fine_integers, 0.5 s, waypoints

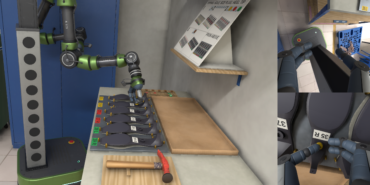R 384 -482 827, 1 -2 -100, 0 100 -2, 18, tips 0 -18 128, 12 18 131, -12 18 131. L 195 27 932, -3 -42 -91, -43 -81 39, 58, tips 0 39 146, 12 -37 147, -12 -37 147. Base. Camera -158 -1576 1321, 43 84 -33, 90 -42 9
38357,-48194,82714,-80,31277,-280,1837,0,-1764,12809,1151,1774,13052,-1152,1793,13095,19512,2740,93226,26391,-6024,977,5844,0,3858,14579,1152,-3697,14690,-1151,-3696,14658,0,0,0

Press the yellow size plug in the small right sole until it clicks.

40563,-45661,86532,-2111,30954,749,2242,0,-2097,13068,1151,1785,13044,-1151,1774,13093,19713,2608,93207,26393,-6016,941,5826,0,3851,14584,1151,-3754,14692,-1151,-3654,14653,11,15,3
